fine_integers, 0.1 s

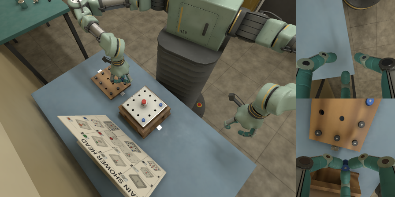R 388 -228 91, 0 0 -100, -87 49 0, 11, tips 0 -14 131, 12 7 131, -11 6 131. L 371 344 169, 0 0 -100, -100 -7 0, 39, tips 0 27 146, 24 -14 147, -24 -14 147. Base. Camera 744 160 818, -40 -26 -88, -52 85 -1
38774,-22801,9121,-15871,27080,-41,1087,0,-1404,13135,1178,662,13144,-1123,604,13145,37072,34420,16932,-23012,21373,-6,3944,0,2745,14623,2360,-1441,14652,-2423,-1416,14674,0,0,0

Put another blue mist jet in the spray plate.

38734,-14829,11805,-16918,26429,96,0,0,-941,12878,419,212,12689,-379,248,12693,37053,34423,16938,-23015,21377,-30,3986,0,2736,14620,2371,-1436,14659,-2426,-1468,14659,-4,-12,-3
